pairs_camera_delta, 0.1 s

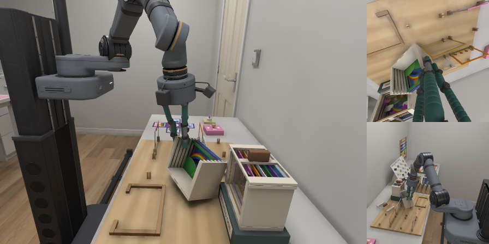R -4 58 606, 8 89 46, -46 -37 80, 22. Base. Camera 398, 4 -94 -33

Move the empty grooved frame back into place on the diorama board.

position x=-2 y=-3 z=-2 rotation rx=+0.1 ry=+0.1 rz=+0.1 grip=-6 | base forward=+0 left=+0 turn_left=+0.0
